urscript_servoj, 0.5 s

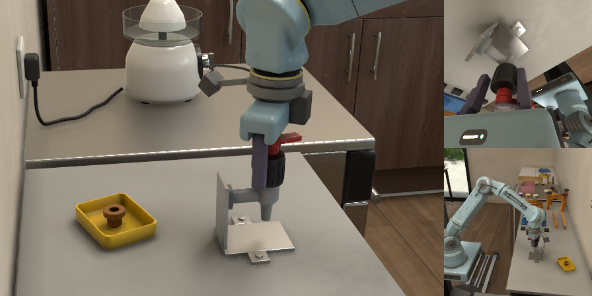R joints -30 35 -51 93 7 78 161, 577 -23 104, 0 1 -100, -51 -86 -1, 50. Torso joints 417. Camera 820 789 495, -20 -89 -41, -98 20 3
servoj([-0.5322, 0.6127, -0.8904, 1.6236, 0.1302, 1.3666, 2.8058])
rq_move(79)
set_torso([0.417])

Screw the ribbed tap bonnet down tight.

servoj([-0.3634, 0.5728, -0.6405, 1.5633, 0.0019, 1.3292, 2.1197])
